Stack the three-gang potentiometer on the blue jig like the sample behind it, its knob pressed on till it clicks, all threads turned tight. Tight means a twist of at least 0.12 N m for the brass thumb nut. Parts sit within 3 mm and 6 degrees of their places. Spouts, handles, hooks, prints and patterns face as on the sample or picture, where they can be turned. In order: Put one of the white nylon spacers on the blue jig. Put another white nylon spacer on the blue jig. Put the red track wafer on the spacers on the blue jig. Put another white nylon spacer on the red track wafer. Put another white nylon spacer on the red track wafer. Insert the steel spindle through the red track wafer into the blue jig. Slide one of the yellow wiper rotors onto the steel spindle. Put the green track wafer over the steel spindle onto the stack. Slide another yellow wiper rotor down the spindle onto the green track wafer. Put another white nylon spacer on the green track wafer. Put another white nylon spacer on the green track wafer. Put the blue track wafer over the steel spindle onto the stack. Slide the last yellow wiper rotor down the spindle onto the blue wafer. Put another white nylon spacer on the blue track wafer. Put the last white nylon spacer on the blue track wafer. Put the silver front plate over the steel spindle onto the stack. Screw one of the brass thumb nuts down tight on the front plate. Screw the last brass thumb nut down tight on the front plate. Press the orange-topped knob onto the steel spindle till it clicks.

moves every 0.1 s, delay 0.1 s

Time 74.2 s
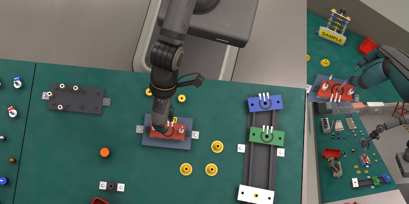C578 R507798300522596485456496410007t512525605i513553605m505536562e529732403

hold
hold
Rt500497501i500505502m500500504
Rt500486501i500517502m499504519
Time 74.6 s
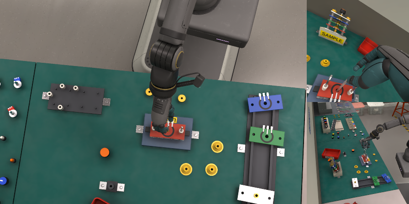C578 R507798300522596484456496410007t512525605i513553605m505536562e529732403

Rt500474501i501527501m498524537
Rt500469498i504528498m497544537
Rt500476497i505520497m499545524
Rm500533508
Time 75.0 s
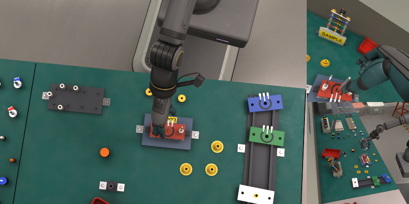C578 R507798300522596484456496410063t512498606i515583606m503565603e529732403

Rm501517500
hold
hold
R505499489501505502500t500507501i500497501m500497500
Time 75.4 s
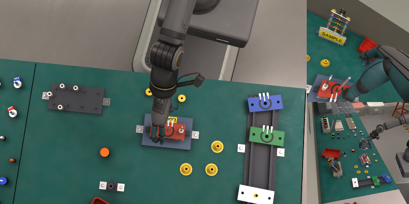C578 R507798300522596484456496410080t512490603i518589604m503589605e529732403

R512501477501510503500t500512501i500492501m500491500
R519510463502516505500t500515501i500488501m500487500
R524522455503520506500t500513500i500489500m500488500
R525534452503523507500t500512500i500490499m500488500e526516444
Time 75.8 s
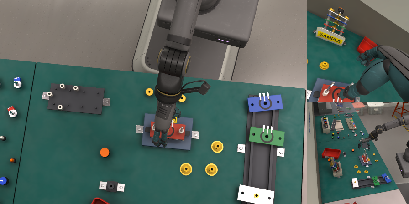C578 R510799294517597485448496415064t512502605i518578606m504579605e531733396

R525543454503525507500t500513500i500490500m500488500
R521550460503525508500t500514500i500488500m500488500
R517553467503524507500t500506500i500488500m500488500
R512550477503521506500t500503500i500490500m500495500
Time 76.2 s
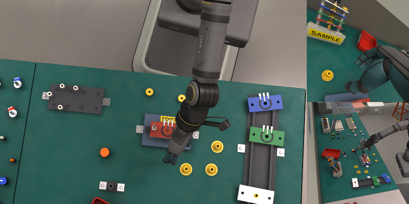C578 R517812280507599486429495430035t512517605i518566606m504565605e541740378

R507543486503517505500t500503500m500495500
R503530493m500496500
R501517498501506502500t500502500i500498500m500498500
Rt501506499i500495499m500497500
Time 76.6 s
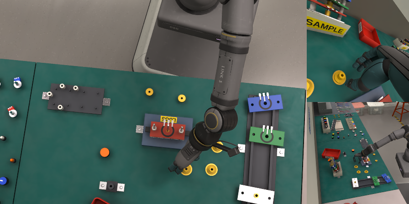C578 R519824276500599489418493443025t512520605i518558605m504558605e547748369

Rt500501500i500499500m500499500
Ri500501500
hold
Rt500499500
hold
